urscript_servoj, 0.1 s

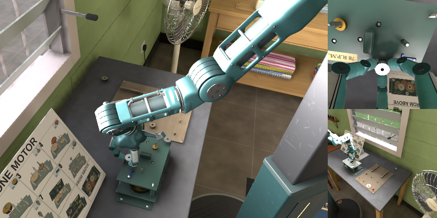R joints -83 33 47 -25 -110 -39, 173 417 96, 0 -1 -100, -51 86 -1, 24, tips 0 -21 151, 18 10 151, -17 10 151. Torso joints 839. Base. Camera -383 618 892, 63 -34 -70, -40 -91 9
servoj([-1.4486, 0.5687, 0.8120, -0.4293, -1.9281, -0.6878])
rq_move(214)
set_thumb([0.000, -0.021, 0.151])
set_index([0.018, 0.010, 0.151])
set_middle([-0.017, 0.010, 0.151])
set_torso([0.839])
set_base([0.000, 0.000, 0.0000])

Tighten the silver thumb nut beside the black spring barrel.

servoj([-1.4477, 0.5721, 0.8082, -0.4299, -1.9252, -0.6912])
rq_move(211)
set_middle([-0.018, 0.010, 0.151])
set_base([0.000, 0.000, 0.0001])
